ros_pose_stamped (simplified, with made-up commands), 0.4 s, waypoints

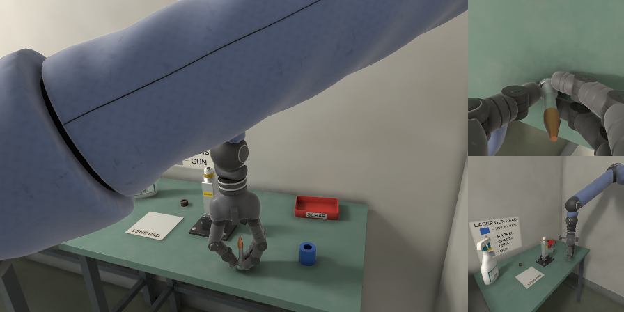R 471 -521 30, 0 -3 -100, -9 -100 3, 8, tips 0 -16 176, 15 15 178, -15 15 177. Base. Camera -152 -473 525, 93 -7 -36, -10 -99 -6
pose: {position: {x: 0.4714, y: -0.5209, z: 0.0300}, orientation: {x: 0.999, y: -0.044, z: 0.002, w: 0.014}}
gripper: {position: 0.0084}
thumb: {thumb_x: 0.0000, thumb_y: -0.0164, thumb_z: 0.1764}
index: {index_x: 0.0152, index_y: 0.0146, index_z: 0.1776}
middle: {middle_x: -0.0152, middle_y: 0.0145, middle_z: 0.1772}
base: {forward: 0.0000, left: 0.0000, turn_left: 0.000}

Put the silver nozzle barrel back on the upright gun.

pose: {position: {x: 0.4714, y: -0.5209, z: 0.0340}, orientation: {x: 0.999, y: -0.043, z: 0.001, w: 0.016}}
gripper: {position: 0.0000}
thumb: {thumb_x: 0.0000, thumb_y: -0.0104, thumb_z: 0.1744}
index: {index_x: 0.0152, index_y: 0.0094, index_z: 0.1759}
middle: {middle_x: -0.0152, middle_y: 0.0115, middle_z: 0.1760}
base: {forward: 0.0001, left: 0.0003, turn_left: 0.000}
